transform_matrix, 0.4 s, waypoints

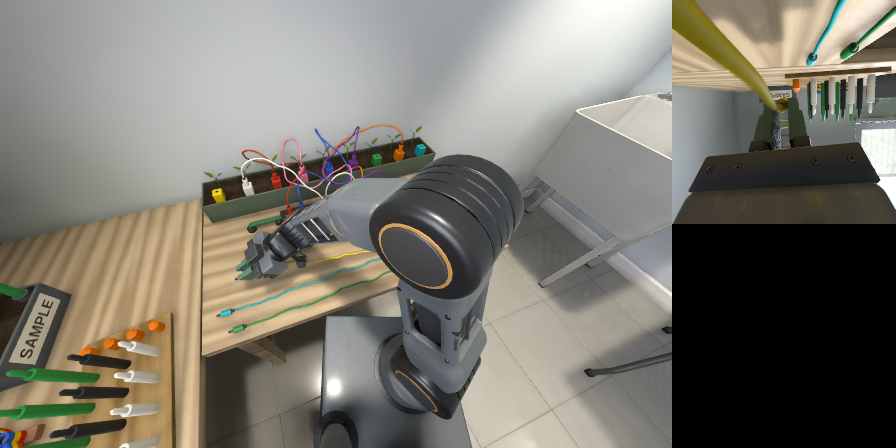R 248 392 94, -29 76 -58, -90 -42 -10, 13. Base. Head 1 53. Camera 14 168 603, 60 1 -80, 2 -100 0
matrix: 0.326 -0.900 -0.289 0.248 -0.495 -0.423 0.759 0.392 -0.805 -0.104 -0.583 0.094; gripper: 0.013
base: 0.000 0.000 0.000
head: 0.017 0.924

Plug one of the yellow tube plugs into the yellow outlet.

matrix: 0.692 -0.679 -0.246 0.287 -0.454 -0.674 0.583 0.357 -0.561 -0.292 -0.775 0.187; gripper: 0.000
